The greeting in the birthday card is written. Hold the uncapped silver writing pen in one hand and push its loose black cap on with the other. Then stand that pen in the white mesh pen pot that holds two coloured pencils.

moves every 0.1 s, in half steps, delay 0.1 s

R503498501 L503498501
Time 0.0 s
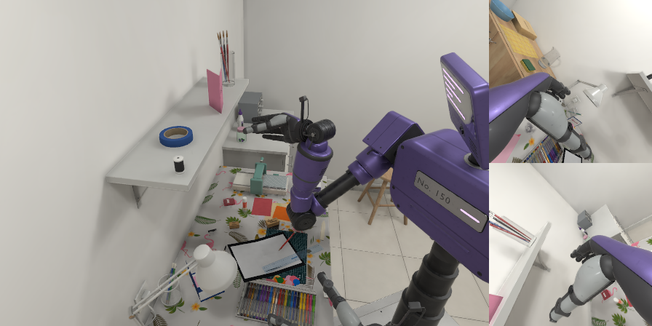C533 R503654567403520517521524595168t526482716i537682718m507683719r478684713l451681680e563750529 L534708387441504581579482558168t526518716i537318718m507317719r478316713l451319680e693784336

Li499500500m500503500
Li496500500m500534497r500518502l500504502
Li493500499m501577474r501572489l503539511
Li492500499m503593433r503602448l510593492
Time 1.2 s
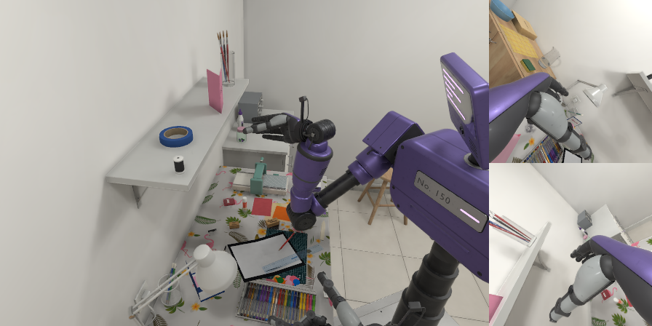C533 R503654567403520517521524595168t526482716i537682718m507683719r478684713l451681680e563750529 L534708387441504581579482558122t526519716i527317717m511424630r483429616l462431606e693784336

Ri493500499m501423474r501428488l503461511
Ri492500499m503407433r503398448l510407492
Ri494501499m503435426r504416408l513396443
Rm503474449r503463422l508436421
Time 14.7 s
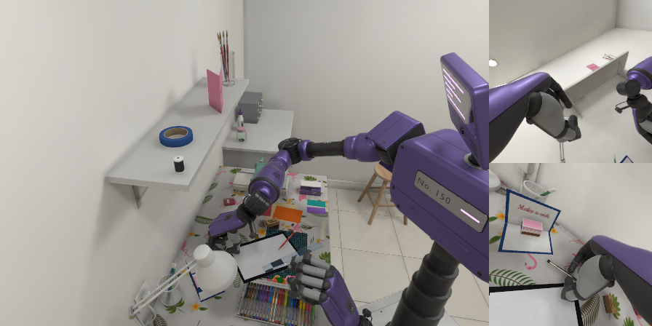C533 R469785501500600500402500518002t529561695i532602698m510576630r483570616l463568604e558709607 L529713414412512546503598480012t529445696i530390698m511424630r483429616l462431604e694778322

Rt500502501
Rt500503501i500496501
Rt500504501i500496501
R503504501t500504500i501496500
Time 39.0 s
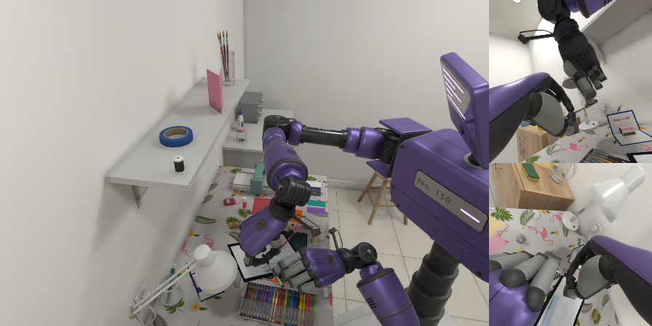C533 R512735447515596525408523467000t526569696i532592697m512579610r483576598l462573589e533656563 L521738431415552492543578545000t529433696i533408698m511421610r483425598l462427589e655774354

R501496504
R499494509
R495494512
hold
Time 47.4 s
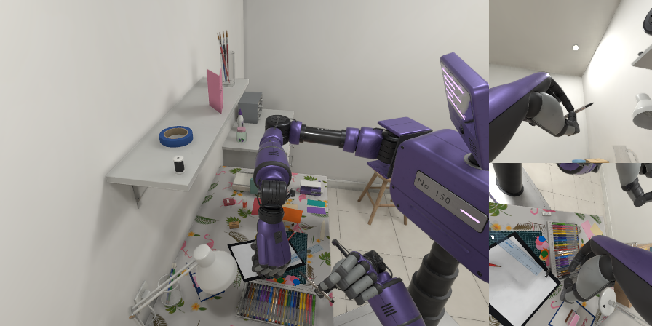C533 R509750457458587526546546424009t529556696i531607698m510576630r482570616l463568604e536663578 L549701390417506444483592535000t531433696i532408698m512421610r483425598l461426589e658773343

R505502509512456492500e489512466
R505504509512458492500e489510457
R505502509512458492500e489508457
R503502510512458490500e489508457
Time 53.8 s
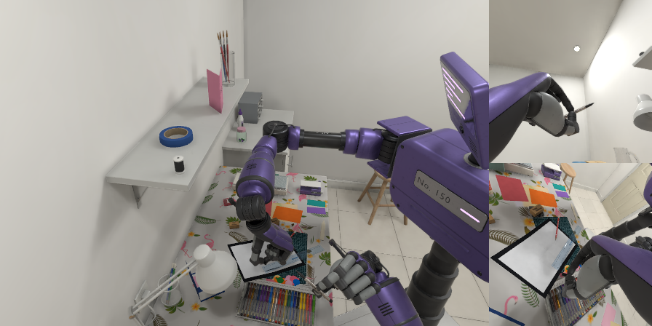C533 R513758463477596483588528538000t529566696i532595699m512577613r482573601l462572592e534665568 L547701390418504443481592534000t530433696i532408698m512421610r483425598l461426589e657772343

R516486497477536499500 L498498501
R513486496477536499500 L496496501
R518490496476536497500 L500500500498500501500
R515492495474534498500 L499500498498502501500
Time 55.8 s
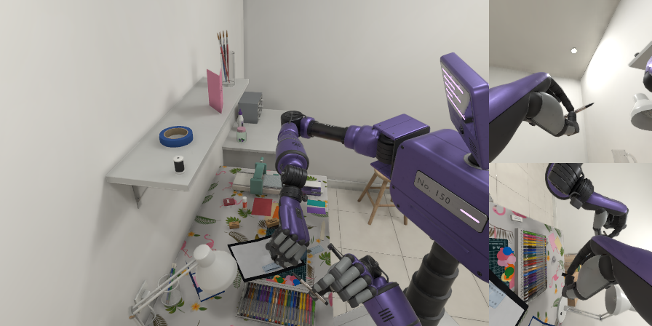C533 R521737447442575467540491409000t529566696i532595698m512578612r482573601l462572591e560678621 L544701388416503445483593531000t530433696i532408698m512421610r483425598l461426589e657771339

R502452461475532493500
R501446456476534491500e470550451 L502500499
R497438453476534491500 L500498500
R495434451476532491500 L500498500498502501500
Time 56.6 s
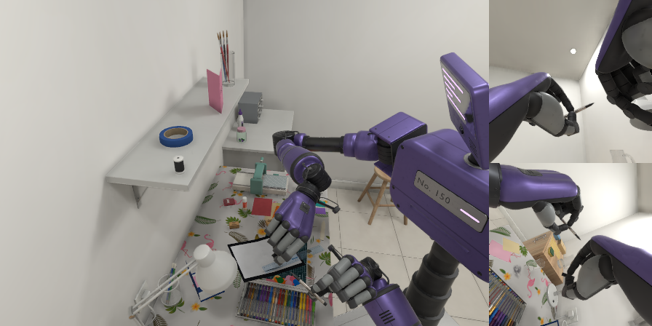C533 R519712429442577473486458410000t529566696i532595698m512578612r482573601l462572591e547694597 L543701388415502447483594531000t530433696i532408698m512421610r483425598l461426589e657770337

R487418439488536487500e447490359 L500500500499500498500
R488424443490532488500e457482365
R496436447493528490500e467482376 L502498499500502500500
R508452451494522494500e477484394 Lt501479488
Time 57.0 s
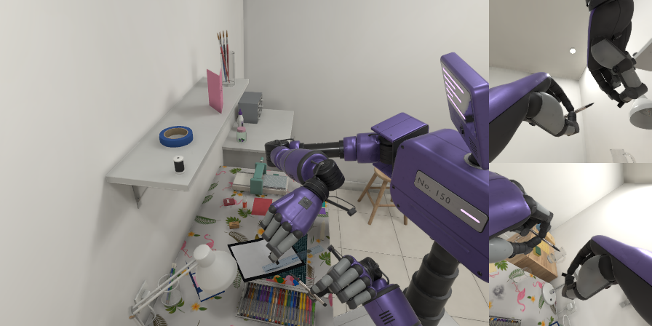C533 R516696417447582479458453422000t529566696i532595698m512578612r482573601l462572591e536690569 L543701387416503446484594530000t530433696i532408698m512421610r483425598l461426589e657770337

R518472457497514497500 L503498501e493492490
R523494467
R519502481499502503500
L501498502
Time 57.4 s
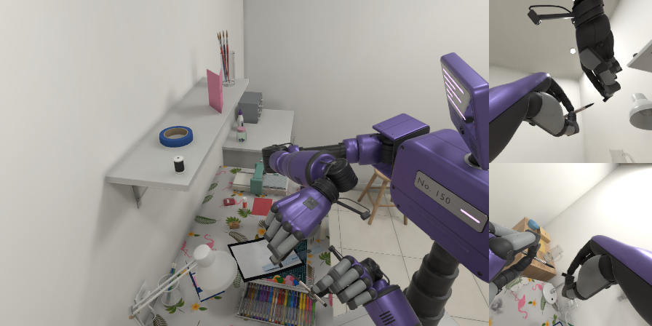C533 R518690408449585483447454429000t529566696i532595698m512578612r482573601l462572591e533686551 L543701387415503447484594531000t530433696i532408698m512421610r483425598l461426589e657770336

hold
hold
hold
R506498498498494494500 L499504498502506506500
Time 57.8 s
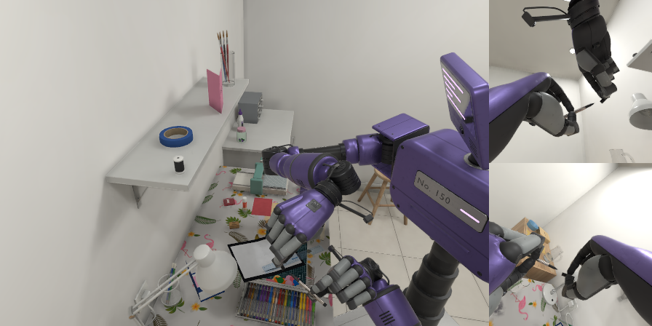C533 R519691407449584483447453429000t529566696i532595698m512578612r482573601l462572591e532687550 L543701387415503447484594531000t530433696i532408698m512421610r483425598l461426589e656770336

R507496496494488487500 L494510495504512513500
R505494494492486482500 L492514494505514517500
R505496494490488482500 L492512494507512517500
R505496496493492490500 L497506497505506509500
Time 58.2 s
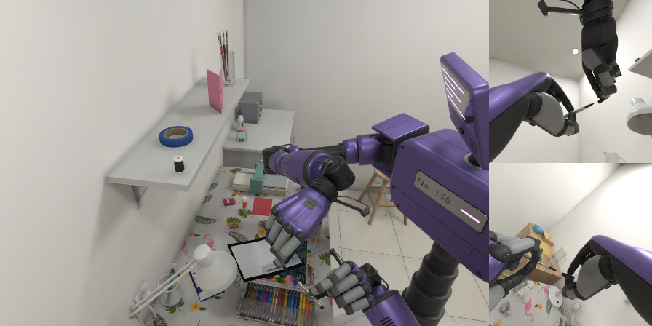C533 R520691406457587477448455427000t529566696i532595698m512578612r482573601l462572591e533688554 L541703387412497454479591535000t530433696i532408698m512421610r483425598l461426589e658769332

hold
hold
hold
R507502496
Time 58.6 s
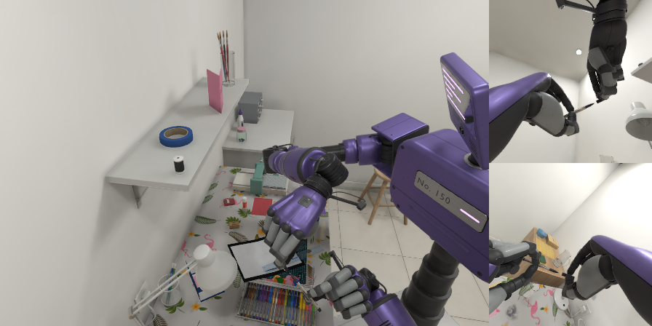C533 R521691405462588473449456426000t529566696i532595698m512578612r482573601l462572591e534690556 L540703387410494456476590537000t530433696i532408698m512421610r483425598l461426589e659769331

R512506492
R515506489
R515506489
R515508489
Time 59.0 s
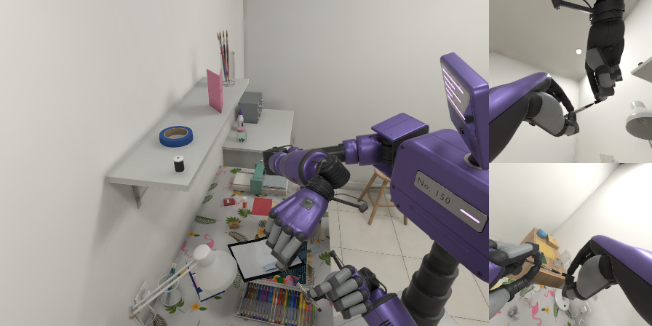C533 R523692404462588473449455427000t529566696i532595698m512578612r482573601l462572591e534691554 L540703386410495456476590537000t530433696i532408698m512421610r483425598l461426589e659769331

R517510486
R519508486
R517506486
R513504489
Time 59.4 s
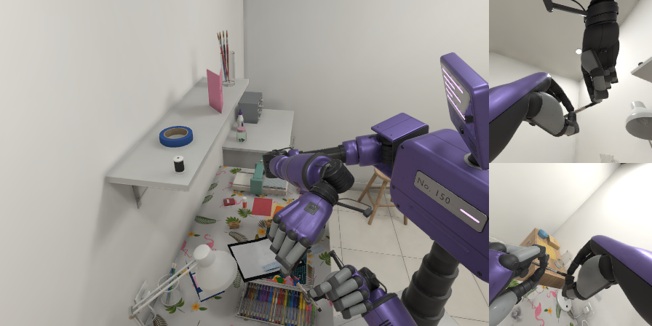C533 R526694401462588473449455427000t529566696i532595698m512578612r482573601l462572591e534692551 L540703386411495456476590537000t530433696i532408698m512421610r483425598l461426589e659769331

R512504492
R509502495
R506500498
hold
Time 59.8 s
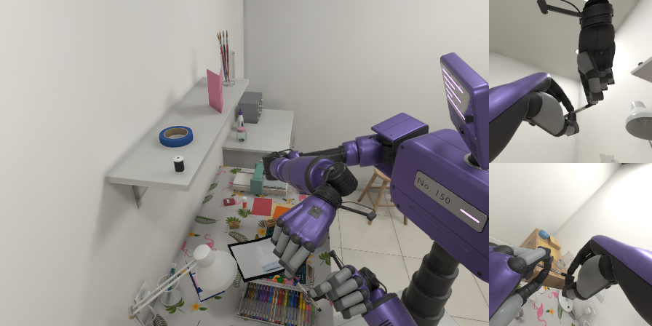C533 R527695399461588473449455427000t529566696i532595698m512578612r482573601l462572591e534693548 L540703386411495456476590537000t530433696i532408698m512421610r483425598l461426589e659769331

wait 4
R504498501
hold
hold
R503498501
Rt499505499i501494497m500500501r500501500
Rt500510496i502489494m500500502r500500501l501499501
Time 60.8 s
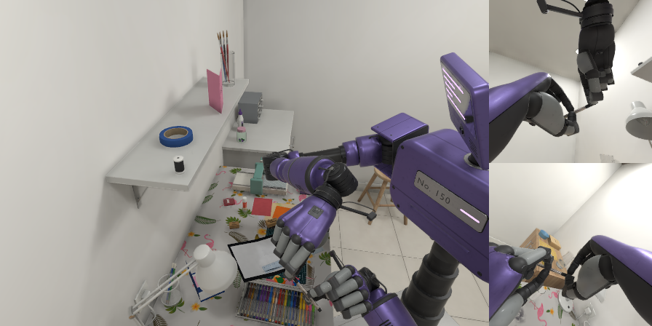C533 R528695399462588473449455427000t529566696i532595698m512578612r482574601l462572591e534693548 L540703386410495456476590537000t530433696i532408698m512421610r483425598l461426589e659769331

Rt501516493i503483490m500500501l501500500 L503498501501500502500
Rt501517493i503482489m500501499r500501498l500501499
Rm500501497l500501498
Rr500502497l500501498
Ri504481489
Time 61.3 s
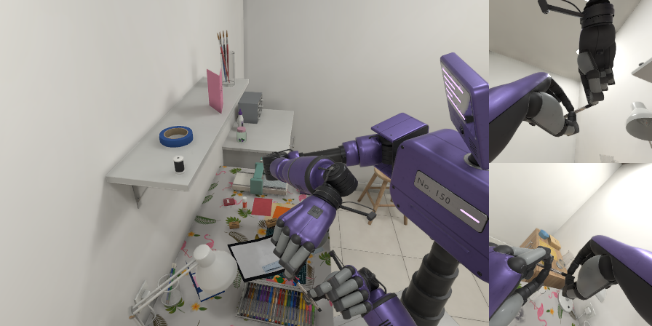C533 R528695399462588473449455427000t529567696i531595698m512578611r483574600l461573590e534693548 L540703386411494456476589538000t530433696i532408698m512421610r483425598l461426589e659769331

Rm500500499
R506500498
R509502495
R511502494
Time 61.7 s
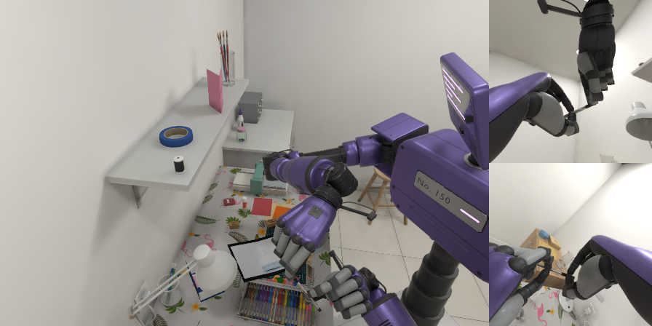C533 R528696399462588473449455427000t529567696i532595699m512578610r483575599l461573590e534693548 L540703386411494456476589538000t530433696i532408698m512421610r483425598l461426589e659769331

R511502494
R511504494
R510504493
hold
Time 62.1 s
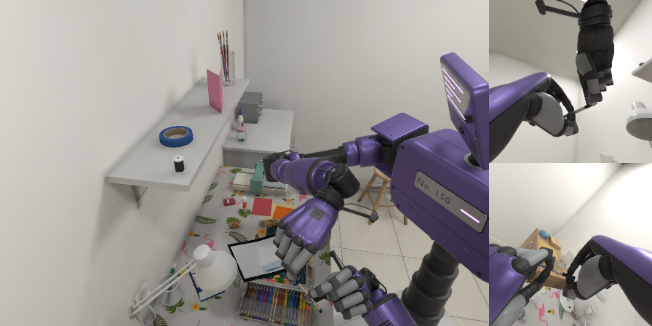C533 R529696398462588473449455427000t527568695i532595699m512578610r483575599l461573590e534694547 L541704386411494456476589538000t527432696i532407699m512421610r483425598l461426589e659769331

hold
hold
R510500497
R511502494
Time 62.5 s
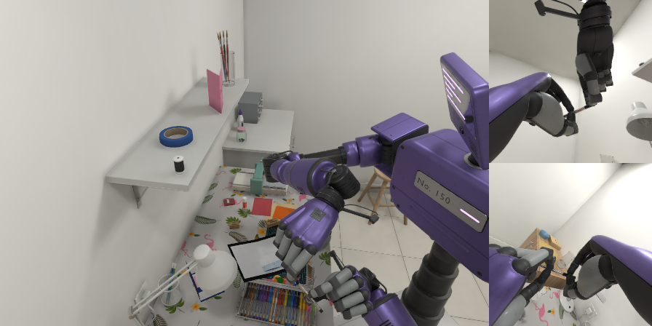C533 R529697397461588473448455427000t526568695i532594698m512578610r483575599l461573590e534694546 L541704386411494456476589538000t527432696i532407699m512421610r483425598l461426589e659769331

R513502494
R513502494
hold
Lt506480488
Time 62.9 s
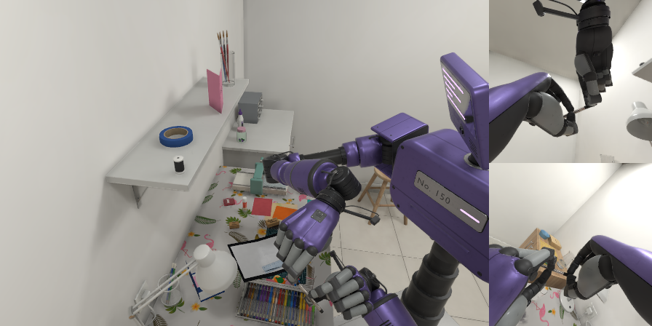C533 R530697397461588473448455427000t525569694i532593698m512578610r483575599l461573590e534695545 L541704386411494456476589538000t527432696i532407699m512421610r483425598l461426589e659769331

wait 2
R513500496
R515500493
R517500493e501502496
R517502493t506514495i504481489r499501499l501500499
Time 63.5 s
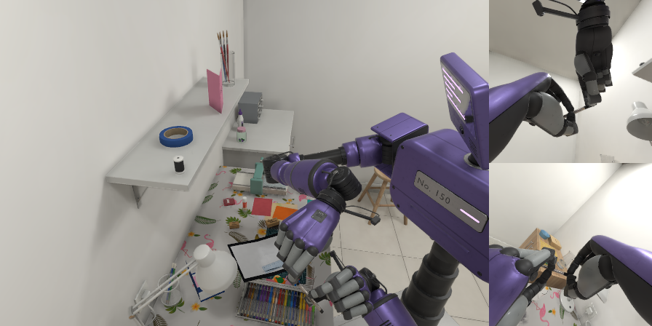C533 R530697397461588473448455427000t525570694i532593698m512578610r483575599l461573590e534695545 L541704386411494456475589538000t527432696i532407699m512421610r483425598l461426589e659769331

hold
hold
hold
R508496499
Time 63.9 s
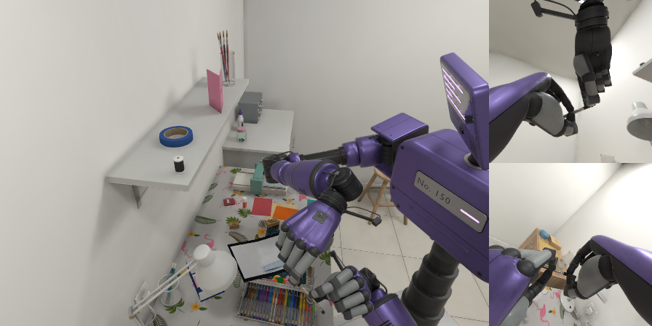C533 R530697396461588473448455427000t526570695i533594699m512578610r482576598l461573589e534694544 L541704386411494456475589538000t526432695i532407699m512421610r483425598l461426589e659769331

R504494505
R500492506
R500490506 Lt507480489i502512495
R500490506
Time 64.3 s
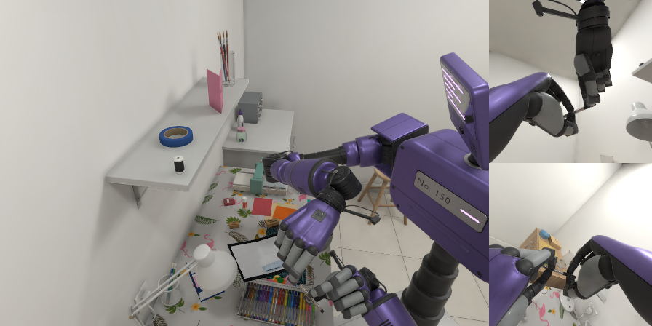C533 R530697397461588473448455427000t527570695i534593699m512578610r482576598l461573589e533694546 L541703387411494456476589538000t527432696i532407698m512421610r483425598l461426589e659769331

hold
R501492504500500500500
hold
hold
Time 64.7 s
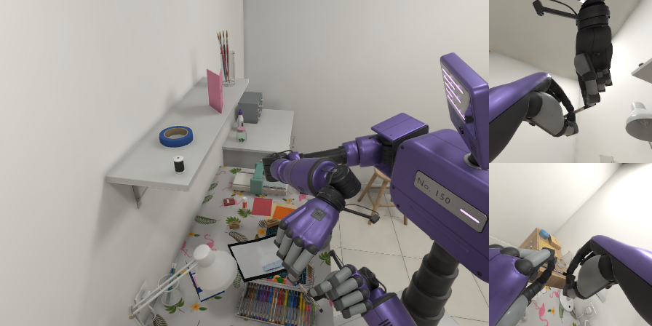C533 R529696398461588474448456427000t528569695i534593699m512578610r482576598l461573589e533693546 L540703387411494456476589538000t527432696i532408698m512421610r483425598l461426589e658769332

hold
R501494504t503511496i501485491
R500494506499498498500t501504499i500495497l501500500 L501502502500502500500
R501494508t500499500i500501500l500500501 Lt507479488
R501496508497500497500t500498500i501502500l500500501 L501502504500502500500
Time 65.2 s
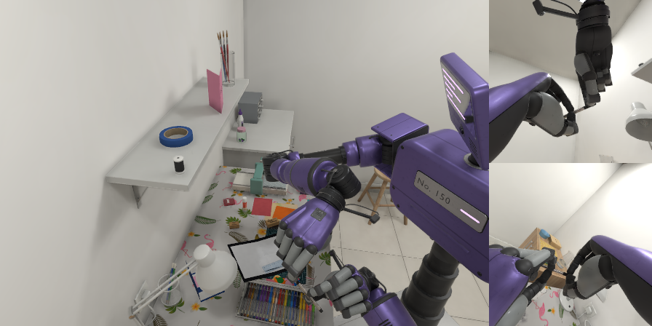C533 R529697398462589474448456427000t527569696i532593699m512578610r482576598l461573589e533693546 L540703387410494456476589538000t527432696i532408698m512421610r483425598l461426589e658769332

R501496508t500496500i501503500l501500500 L502502506
R499498511499500496500t500495500i501504499l501500500 L501504508503504501500
R498500520498500492500t501488500i499512499m500498509r501496505l501497506 L499506515503506503500
R495504531494500489500t501492500i497511499m499497513r500498505l500499506 L496508527506510505500
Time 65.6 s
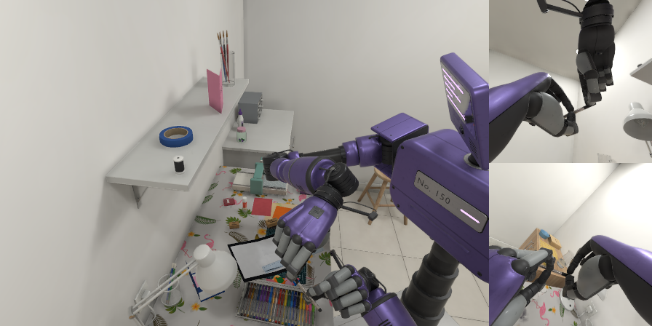C533 R529696400463589473447456427000t528565696i534597699m512578610r482576598l461573589e534694549 L540704388409494458476589539000t527432696i532408698m512421610r483425598l461426589e659769332

R489508552490502482500t501495500i497507500m499497513r500497511l501498506 L489514545510516505500e486500517
R483514573488504475500m499500510r500498507l503496506 L484520562514522506500e483500526
R479518586486504469500i499500500m500500504r500499504l502496506 L480526576519526507500e484504541
R480520590483502468500m500501504r500500504l501499507 L480528582521526508500e486508549
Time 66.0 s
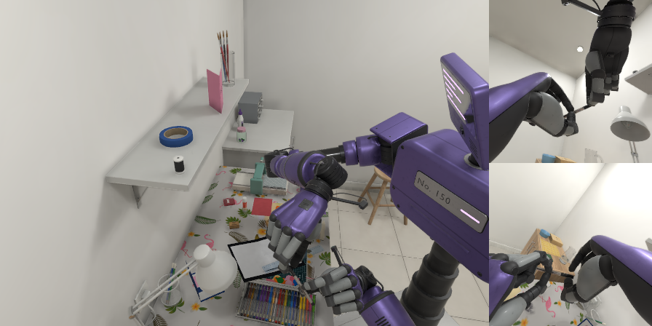C533 R527699410475591468441459431008t529557696i531608698m511575625r482571609l462570597e537699563 L537707398405493468477584549000t527432696i532408698m512421610r483425598l461426589e657770336

R485518578487504473500m500501503r500500504 L485522572519522507500e487506544
R487514559491504478500 L490516554515518501500e491504532
R495506529r500499503 L496508527
Lt508480488
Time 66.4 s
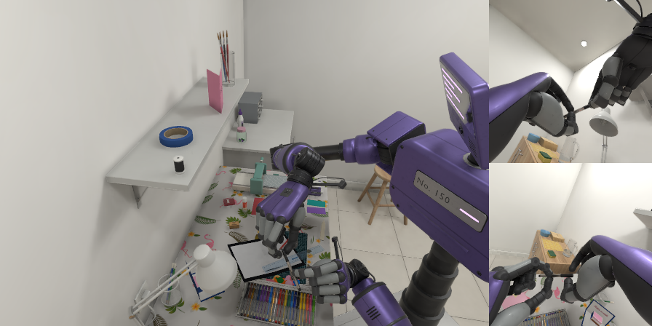C533 R524703426493591458432465436009t529557696i530608698m511576629r483571613l462568604e545705586 L532713414402490483481575564000t527432696i532408698m512421610r483425598l461426589e654772346

hold
Rr500500501
R503498501500500500500
R503498501
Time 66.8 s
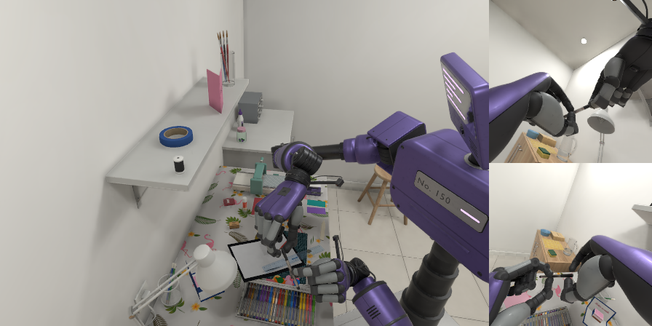C533 R524703427494591459431466436009t529557696i530608698m511576629r483570615l463568604e546705588 L532713414402492484483575564000t527433696i532408698m512421610r483425598l461426589e655772346

R502500499t500505500i500494500
R505502496 L503498501
R506504498i500494499
R506504498502500499500t500502500i501494499
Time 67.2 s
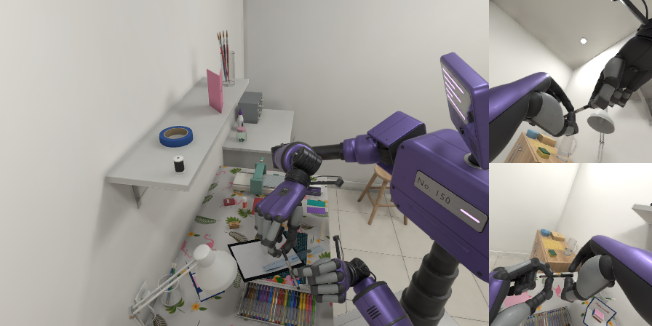C533 R524703426494591458431466436003t529561696i530605699m511576629r483570615l463568604e546705588 L532713415402492484483575564000t527433696i532408698m512421610r483425598l461426589e655772346

R506502498i501494499m499500501
Rt500502500i501495500
Rt500498500i501500500
Rt501500499i501498499m500501499r500500499l501500499
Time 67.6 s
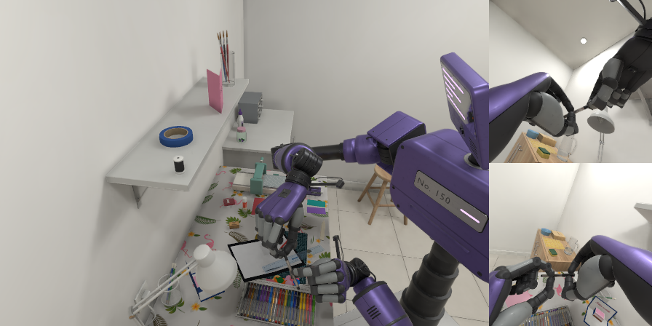C533 R525704426494591459431467436000t529563696i531600699m510575630r483570615l463568604e546705587 L532713415402492484483575564000t527433696i532408698m512421610r483425598l461426589e655772346

Rt501502499i500497498m501500494r500500495l501501495
Lt509479489
Rt500503499i499496499m500500494r500500495l501501496
Rt500503499m500500494r500501495l501501496
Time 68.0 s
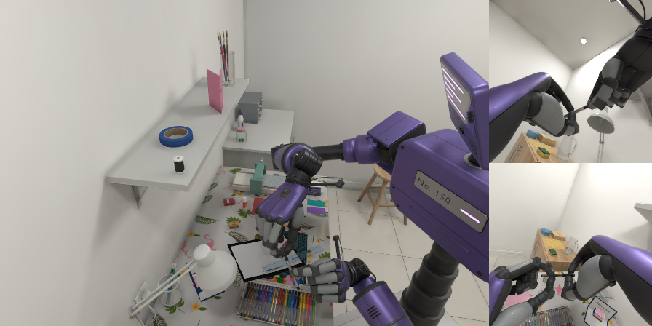C533 R525704426495591459431467436000t530563695i532599698m511576624r483570611l463569600e546705587 L532713415402492484484575564000t530433696i532408698m512421610r483425598l461426589e655772346

Ri500497499m500500494r500501495l501501496
Rm500500495r500501495l500501496
Rm500500495r500501495l500501496
Rm500501496l500501496
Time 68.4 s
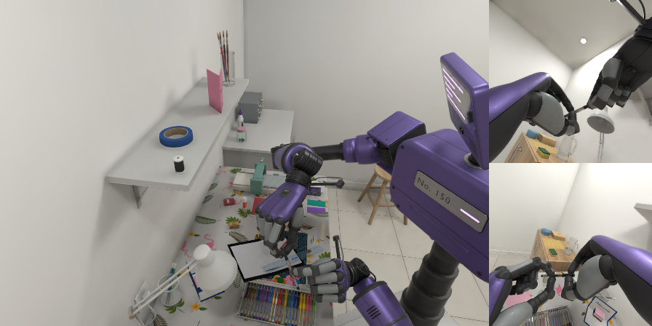C533 R525704426494591459431467436000t529563695i531598698m511576617r483571605l463571595e546705587 L532713415402492484484575564000t531433696i532408698m512421610r483425598l461426589e655772346

Rm500502497r499502497 L503498501501500502500t503489495i501506498
L503498501499498503500t499500500i500501500
Rt500503499m500501499r499503498 L503500501499498503500t500502500i500499500
L503500501499498503500t500503500i500497500
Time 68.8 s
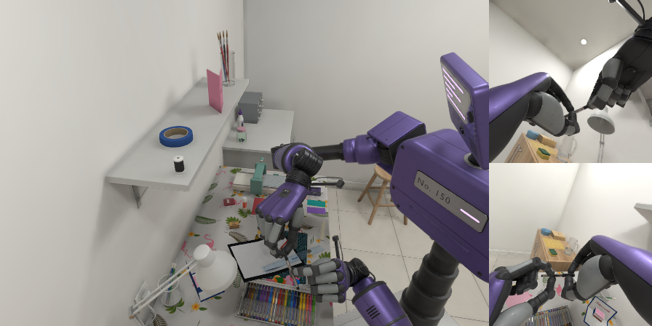C533 R525704426494591459431467436000t529563695i531598698m511578613r483573601l462572592e546705587 L532713415402491483482575564000t531434697i532408699m512421610r483425598l461426589e655772346

L503498501499498504500t500504500i499496500
L503498501499498503500t500507500i499490500m500501503r500501503l500501502
L501498502498498501500t499513499i498485499m500499507r501506506l502505505
L503498501498498501500t499510500m500501508r500503510l501503506
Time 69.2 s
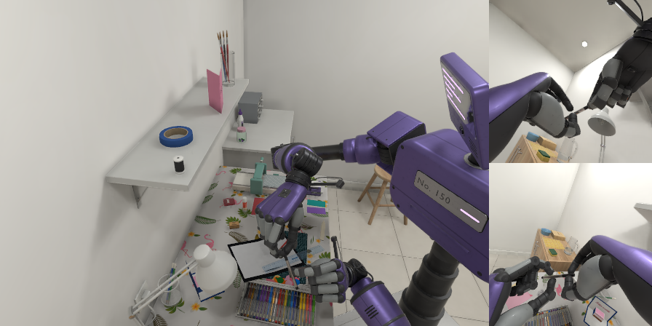C533 R525704426494591459431467436000t529563695i531598698m511578613r482574600l462572591e546705587 L532713415402489482480575563003t531440696i531400698m512422612r483426599l461427590e654772347

L511500503t499504500m499500510r500501507l502503510
L525502507m499501510r500501505l501501508
R495500504501500502500 L540502508m499500506r500500504l501501507
R483502512501500504500 L552504511501500502500t500499499m500500504r500500504e516510497
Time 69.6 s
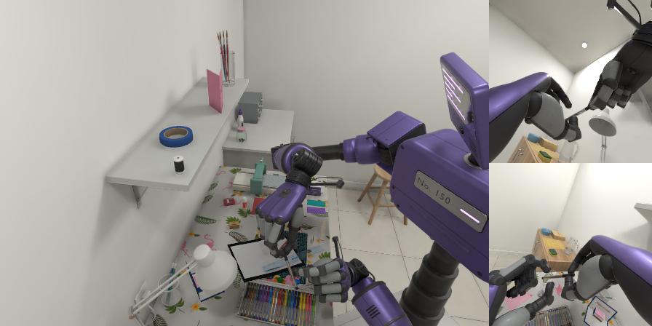C533 R525704426494591459431467436000t529563695i531598698m511578613r482574600l462572591e546705587 L536714415402489481479576562015t530447696i530389698m511422624r483430609l462432601e655772347

R463506522501502508500e509502522 L554506512m500500503r500500504l501500503e516508497
R445510532501504510500 L552506511m500500503r500500504e518508498
R434512538502504512500 L543502509m500500503e515508501
R425514543504504513500 L537502509m500501503r499500502e511506501
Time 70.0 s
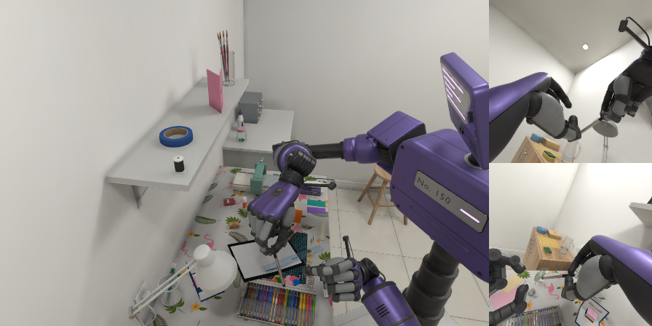C533 R515707431488591461432464436000t529563695i531598698m511578613r482574600l462572591e548704592 L547715417402489482479575562014t530446695i530389698m511423627r483430614l463432604e660775346

R418516547507502515500 L523502505
R416514548507502515500 L509500503
R416512546509500514500 L503498501
R415512544512500513500
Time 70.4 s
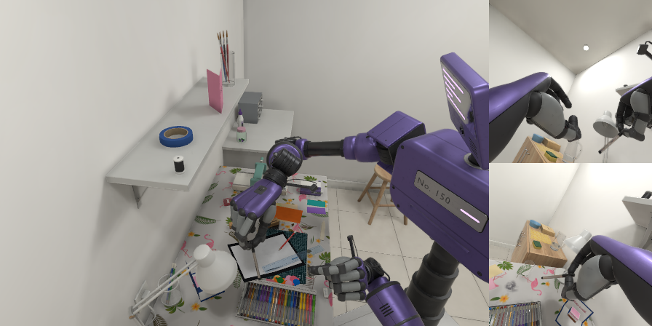C533 R496710441479592466436461434000t529563695i531598698m511578613r482574600l462572591e552703600 L551715418402488481479575562013t530446695i530389698m511424630r482430615l463432604e663776347

R413510536519498513500
R410510527523496514500
R408510515526496515500
R407512504528496516500e461478437
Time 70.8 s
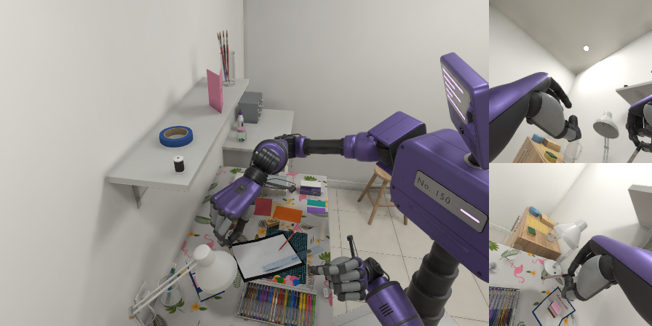C533 R475714449472594480442467426000t529563695i531598698m511578613r482574600l462572591e550699600 L550715418403488481479575562013t530446695i530389698m511424630r482430615l463432604e663776347

R410512493530498516500 L503498501
R410512487531500518500t499503499i501496498
R412514480531500519500
R411514476531500519500
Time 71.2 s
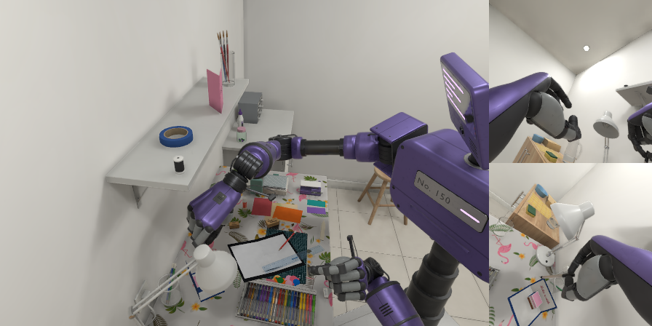C533 R454718449464593501447481418000t528563695i531598698m511578613r482574600l462572591e542692587 L551715418403488481479575562013t530446695i530389698m511424630r482430615l463432604e663776347

R416514472529500520500
R421514470528500521500e472484400
R431514474525500519500e477482409
R441510479520500517500
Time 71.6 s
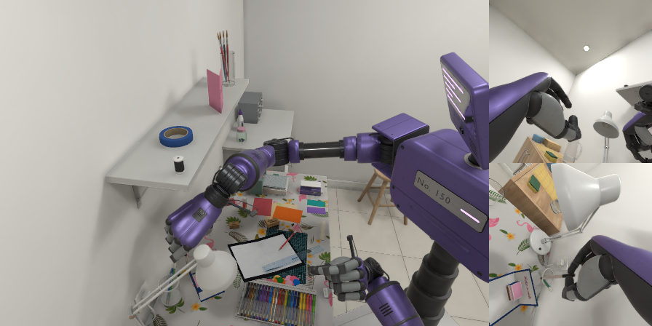C533 R434722445456587523448496415000t528563695i532598698m511578613r482574600l462572591e535686567 L550715418403488481479575562013t530446695i530389698m511424630r482430615l463432604e663776347

R457508482515498514500
R469504487511498513500
R482498491
R496498495500498506500
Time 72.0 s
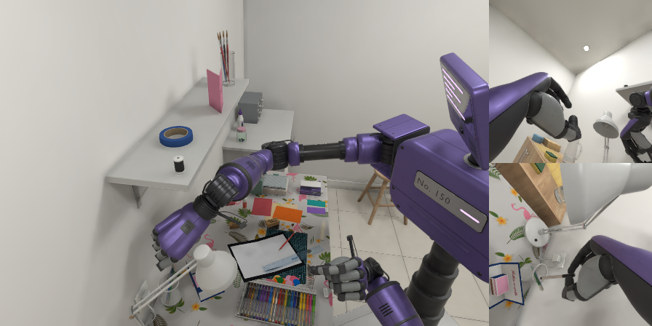C533 R424723443451581533448504415000t528563695i532598698m511578613r482574600l462572591e532682554 L550715418403488481479575562013t530446695i530389698m511424630r482430615l463432604e663777347

hold
hold
R504498499499500503500
hold
